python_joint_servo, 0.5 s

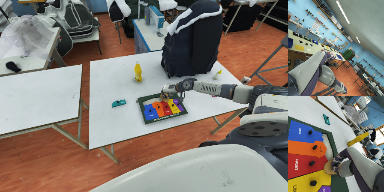R joints 33 65 -63 84 95 -24 -45, 530 -381 38, 13 -4 -99, 74 66 7, 1, tips 14 38 124, 24 53 125, 6 56 125, -10 43 56, -22 42 51. L joints 47 30 36 133 -63 -88 70, 211 648 635, 31 94 -15, 94 -33 -12, 96, tips 15 12 123, 21 -106 124, 4 -106 125, -13 -107 122, -28 -104 102. Torso joints 682. Head -24 52. Camera 119 -30 710, 56 -25 -79, -40 -92 0
right.servo_j([0.583, 1.139, -1.102, 1.472, 1.666, -0.423, -0.786])
right.gripper.move(0.001)
right.move_thumb(0.014, 0.038, 0.124)
right.move_index(0.024, 0.053, 0.125)
right.move_middle(0.006, 0.056, 0.125)
right.move_ring(-0.010, 0.043, 0.056)
right.move_little(-0.022, 0.042, 0.051)
left.servo_j([0.814, 0.525, 0.634, 2.324, -1.096, -1.530, 1.215])
left.gripper.move(0.096)
left.move_thumb(0.015, 0.012, 0.123)
left.move_index(0.021, -0.106, 0.124)
left.move_middle(0.004, -0.106, 0.125)
left.move_ring(-0.013, -0.107, 0.122)
left.move_little(-0.028, -0.104, 0.102)
torso.move(0.682)
head.move(-0.410, 0.908)

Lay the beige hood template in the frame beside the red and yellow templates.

right.servo_j([0.633, 1.090, -1.103, 1.386, 1.705, -0.564, -0.793])
right.gripper.move(0.000)
right.move_thumb(0.014, 0.050, 0.120)
right.move_index(0.022, 0.047, 0.123)
right.move_middle(0.006, 0.048, 0.122)
head.move(-0.409, 0.908)
